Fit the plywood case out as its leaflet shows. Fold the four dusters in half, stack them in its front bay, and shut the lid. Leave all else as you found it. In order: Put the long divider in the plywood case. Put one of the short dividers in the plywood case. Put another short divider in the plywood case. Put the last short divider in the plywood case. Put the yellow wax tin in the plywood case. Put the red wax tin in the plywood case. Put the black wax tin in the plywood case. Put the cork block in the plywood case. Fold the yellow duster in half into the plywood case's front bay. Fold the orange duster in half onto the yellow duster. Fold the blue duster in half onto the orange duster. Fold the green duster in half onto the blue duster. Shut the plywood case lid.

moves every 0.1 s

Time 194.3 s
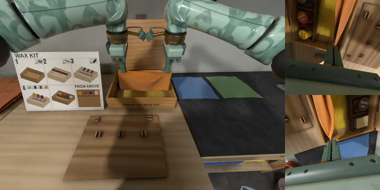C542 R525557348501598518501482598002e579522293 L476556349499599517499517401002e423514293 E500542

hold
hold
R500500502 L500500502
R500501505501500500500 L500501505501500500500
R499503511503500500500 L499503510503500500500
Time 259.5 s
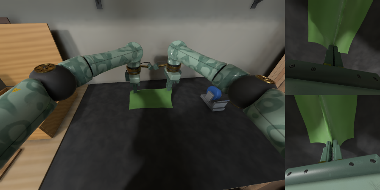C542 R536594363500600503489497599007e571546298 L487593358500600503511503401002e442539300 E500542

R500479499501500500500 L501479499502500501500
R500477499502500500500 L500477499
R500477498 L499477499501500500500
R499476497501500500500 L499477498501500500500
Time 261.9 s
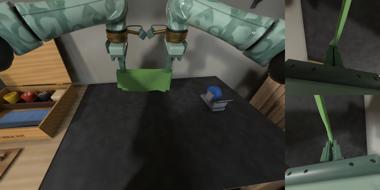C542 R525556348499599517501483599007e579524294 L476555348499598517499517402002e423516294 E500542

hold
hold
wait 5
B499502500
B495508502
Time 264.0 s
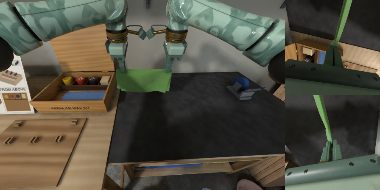C542 R525556348499599517501483599007e579524294 L476555348499598517499517402002e423516294 E500542

B487518504
B494510502
B499505501
B500509500
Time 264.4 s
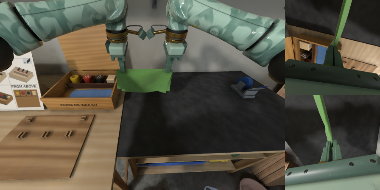C542 R525556348499599517501483599007e579524294 L476555348499598517499517402002e423516294 E500542

B500519499
B500530500
B500540500
B500548500
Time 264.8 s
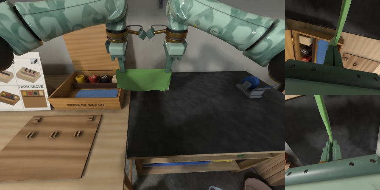C542 R525556348499599517501483599007e578524294 L476555348498598517499517402002e422516294 E500542

B501554499
B501559499
R499499499 B500562500
B500563500
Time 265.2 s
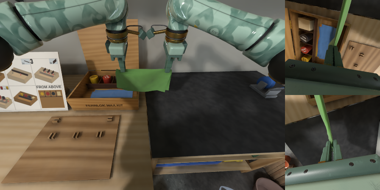C542 R525556348499599517501483599007e579524294 L476555348499598517499517402002e423516294 E500542

B501563500
B501561499
B500557499
B500551500
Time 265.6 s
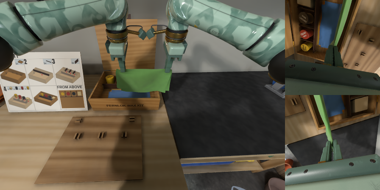C542 R525556348499599517501483599007e579524294 L476556348499598517499517401002e423516294 E500542

B500545500
B500536500
B500526500
B500516500
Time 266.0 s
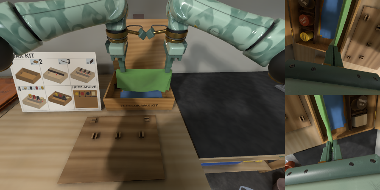C542 R525556348499599517501483599007e579524294 L476555348499598517499517402002e423516294 E500542

hold
hold
B500500500
hold
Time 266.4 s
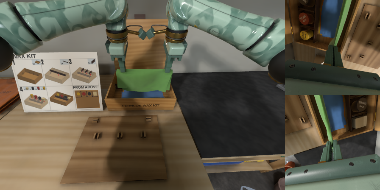C542 R525556348499599517501483599007e578524294 L476555348499598517499517402002e422516294 E500542

hold
hold
hold
hold
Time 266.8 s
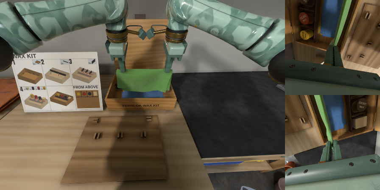C542 R525556348499599517501483599007e579524294 L476555348499598517499517402002e423516294 E500542

hold
hold
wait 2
R500500501 L500500500
R500500502501500500500 L500500502501500500500
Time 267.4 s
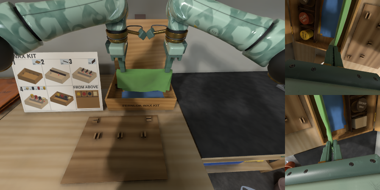C542 R525556349499599517501483599007e579524294 L476556349499598517499517402002e423516294 E500542

R499501505 L500501505
R500501508502500500500 L500502508502500500500
R500502511503500499500 L499503511503500499500
R499503513503500499500 L499503513503500499500
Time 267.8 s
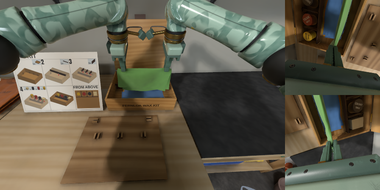C542 R524557353500598520500480598007e577525295 L476557353499598520499520402002e424518295 E500542

R499504516504500500500 L498504516504500500500
R499504518504500500500 L499505517504500500500
R499504518504500500500 L500505517504499499500
R499504517505499499500 L500504517505499499500
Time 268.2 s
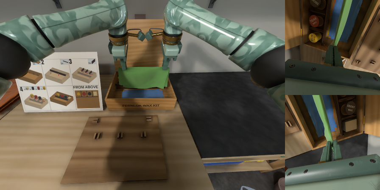C542 R524559361500597525500475597007e573528296 L475559361500597525501525403002e426521296 E500542

R499504517505499499500 L500504517505500500500
R500504518505500500500 L499505517505500500500
R499506517504500500500 L500507516504500499500
R499508516504500500500 L500508515504500499500
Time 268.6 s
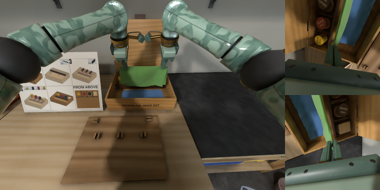C542 R524562368500595531499469595007e569530297 L475562368500595531501531405002e429524297 E500542

R500509514504500500500 L500510515504500500500
R500510513503500500500 L500511514503500500500
R500511513503500500500 L501512512503500500500
R500511513504500500500 L500511512504500500500
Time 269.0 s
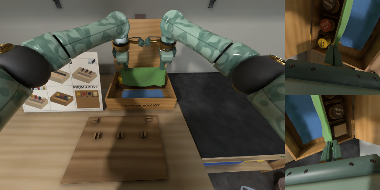C542 R524567375500594535499465594007e566534298 L475567374500594535501535406002e432528298 E500542

R500512511504500500500 L500512511504500500500
R500513509503500500500 L500514509503500500500
R500513507502500500500 L500514507
R500513506502500500500 L500513505502500500500
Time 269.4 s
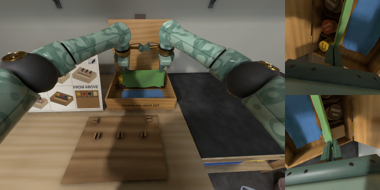C542 R524573379500592539499461592007e564537299 L475574379500592538501538408002e434532299 E500542

R500511504502500500500 L500510504
R500508503 L500508503502500500500
R500505502501500500500 L500505502
R500503500 L500503501
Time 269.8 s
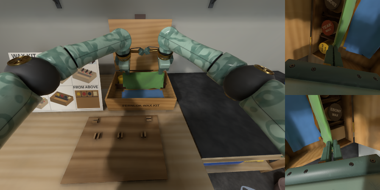C542 R524577380500592540499460592007e564540299 L475577380500591540501540409002e434535299 E500542

hold
hold
hold
hold
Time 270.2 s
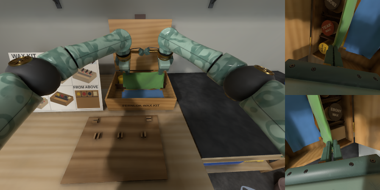C542 R524577380500591540499460591007e564540299 L475577380500591540501540409002e434535299 E500542

hold
R500499500
hold
hold
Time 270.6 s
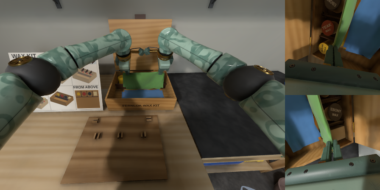C542 R524577381500591540499460591007e564540299 L475577380500591540501540409002e434535299 E500542

hold
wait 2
R500501498 L499501498
R500503496 L499503496
R500506494 L500506494499500500500
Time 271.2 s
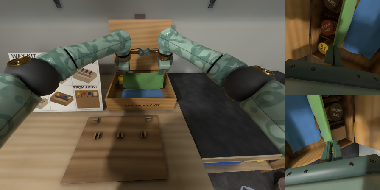C542 R524578380500591540499460591007e565540299 L475578380500591541501541409002e433535299 E500542

R500509491499501500500 L500508491
R500510489 L500509489499501500500
R499510489498500500500 L499509489498500500500
R500509488 L500509488e492500499
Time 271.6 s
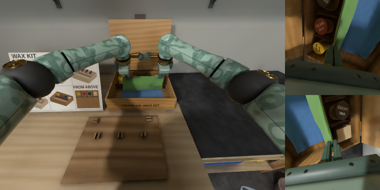C542 R524582376501592539500461592007e569543298 L475582376500592539501539408002e429537299 E500542

R500509487498500500500 L500509488499500500500e490499499
R500509487 L500508488
R499509488 L500508487498500500500
R500508488499500500500 L500508487
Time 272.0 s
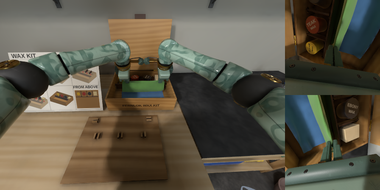C542 R524586371501593538500462593007e573545297 L475586370500593537501537407002e425537299 E500542

R500508487498500500500 L500508487499500500500
R500508487 L499508487499501500500
R500508487498500500500e509501497 L499507487498501500500
R500508487e508500498 L500507487498500500500
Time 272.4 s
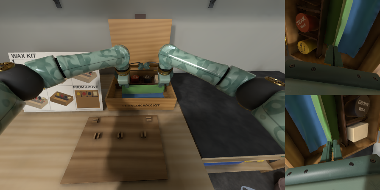C542 R524590365501594535500465594007e577547297 L475590365500594535500535406002e421538298 E500542

R500507487 L500507487
R500508486498500500500 L500507487498500500500
R500508486 L500506487
R500507487498500500500 L500507486
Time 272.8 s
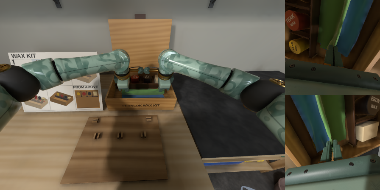C542 R524594360501594534500466594007e580548296 L475593360500594533500533406002e418539297 E500542

R500506487 L500507486499500500500
R500506486499500500500 L500506486498500500500
R500506486499500500500 L500506486
R500506486498500500500 L500505486499500500500
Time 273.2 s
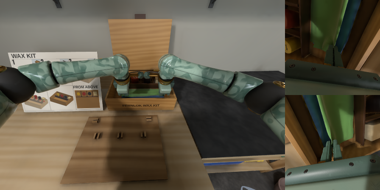C542 R524597354501595532500468595007e583549295 L475596354500595531500531405002e415539297 E500542

R500505487 L500504487498500500500
R500503490498500500500 L499503490
R500502493 L500502494499500500500
L500501497
